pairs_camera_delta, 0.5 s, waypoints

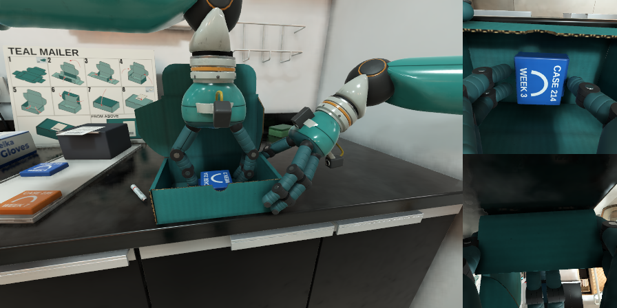R 54 45 324, -73 68 11, 18 34 -93, 112, tips 0 -66 147, 12 60 149, -12 65 148. L -25 37 308, -1 92 39, -99 5 -14, 60, tips 0 39 145, 12 -38 146, -12 -38 147. Base. Head -3 20. Camera 182, 0 -94 -34

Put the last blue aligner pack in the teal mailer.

R: position x=+0 y=+0 z=+0 rotation rx=+0.1 ry=+0.1 rz=-0.2 grip=-15 thumb thumb_x=+0 thumb_y=+20 thumb_z=+4 index index_x=+0 index_y=-27 index_z=+2 middle middle_x=+0 middle_y=-16 middle_z=+4 | L: position x=-36 y=-43 z=-27 rotation rx=+0.2 ry=+0.5 rz=+0.1 grip=+6 thumb thumb_x=+0 thumb_y=+3 thumb_z=+0 index index_x=+0 index_y=-3 index_z=+0 middle middle_x=+0 middle_y=-3 middle_z=+0 | base forward=+0 left=+0 turn_left=+0.0
